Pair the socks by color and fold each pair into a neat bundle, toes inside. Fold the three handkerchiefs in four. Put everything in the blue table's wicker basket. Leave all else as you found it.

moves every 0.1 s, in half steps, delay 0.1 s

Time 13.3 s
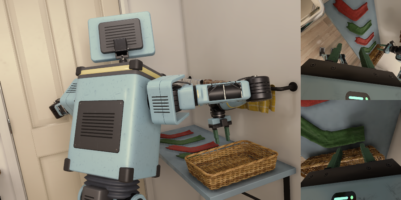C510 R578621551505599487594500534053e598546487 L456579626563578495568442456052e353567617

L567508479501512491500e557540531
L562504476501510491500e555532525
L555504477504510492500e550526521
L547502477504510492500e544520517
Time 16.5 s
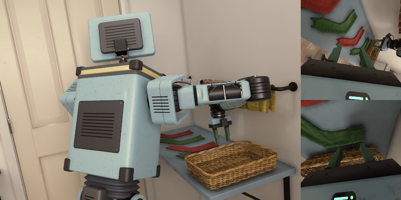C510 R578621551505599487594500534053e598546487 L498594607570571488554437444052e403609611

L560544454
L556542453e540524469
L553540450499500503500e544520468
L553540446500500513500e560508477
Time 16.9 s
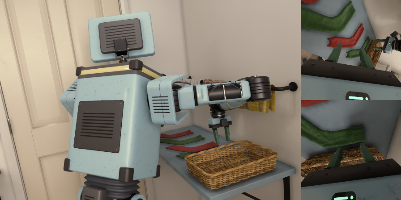C510 R578621551505599487594500534053e598546487 L510604597569571488555437445052e412613604

L552538442504500524500e577496484
R500502500 L550538438505500528500e585488489
L549534434505500528500e581472508
L543532436505500528500e577458520
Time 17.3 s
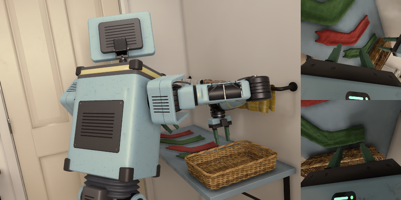C510 R578622551505599487594500534053e598546487 L522612583554584490566451443052e430610603

L537530441505500528500e574450519
L527530444504500528500e570448514
L520526449503500527500e567448511
L514524455505500526500e562452502
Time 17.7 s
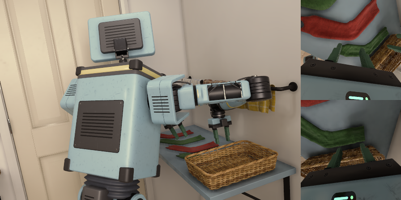C510 R578622551505599487594500534053e598546487 L528619571535593494574468441052e446599606

L509524459505500528500e559458492
L506520462504500528500e557458487
L505520465503500527500e554460484
L505516471504502524500e547460484
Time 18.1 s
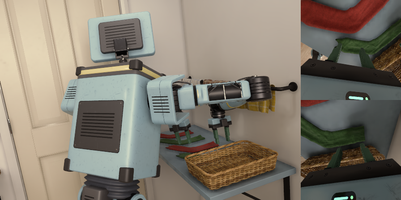C510 R578622551505599487594500534053e598546487 L530624563515599497579487441052e459590603

L503514478503502522500e542462486
L501508485502500518500e532468489
L499506492500500513500e521478493
L499502496500500506500
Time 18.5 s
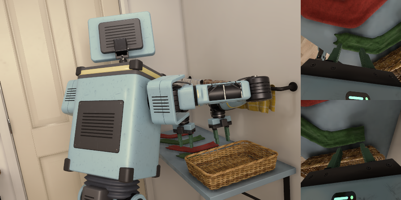C510 R578622551505599487594500534053e598546487 L530626559501600499580499440052e466583601

hold
L500500500
hold
R500502500 L502502499
R501512502 L502510499
R501526502502500499500 L501518502e499494504
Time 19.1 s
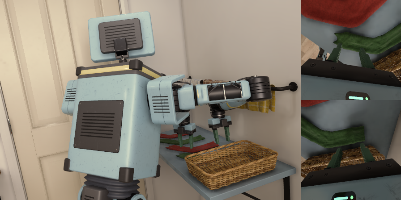C510 R578622551505599487594500534053e598547488 L530627559500600499580500440052e466583600

R503538501503500501500 L501526502e501488508
R503546503503500501500 L501532502502500499500e499496504
R503548503503500501500 L501534502
R501542502504500501500 L503530501
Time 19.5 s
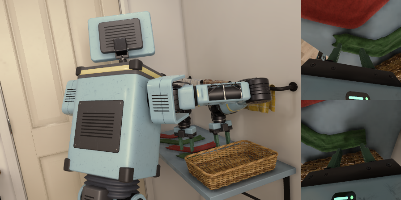C510 R578631551504599488594500534053e598550489 L530633559500600500580500440052e466582601

R501532502 L502522499
R503524501 L500516500
hold
hold
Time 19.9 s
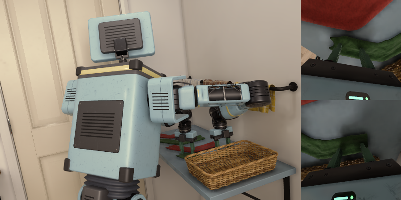C510 R579637552504599490594500534053e598552490 L530637559500600500580500440052e465584601

hold
R500500500
L500502500
R500502500 L500504500
R500504500 L500506500
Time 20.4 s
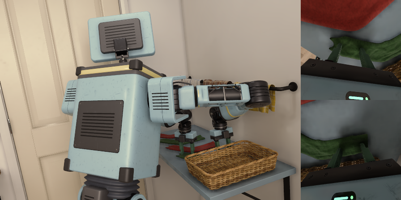C510 R579637552504599490594500534053e598552490 L530638559500600500580500440052e465584600

R500506500 L500506500
R499506498 L500506500
R499506498 L500506500
R499506498 L500506500
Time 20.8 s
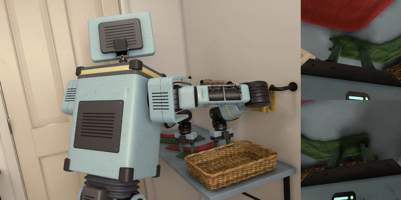C510 R579639551504599490594500535053e598552490 L530639559500600500580500440052e465584600

R500506500 L502506499
R500506500500500500497 L500506500
R502506499 L500506500
R502508499
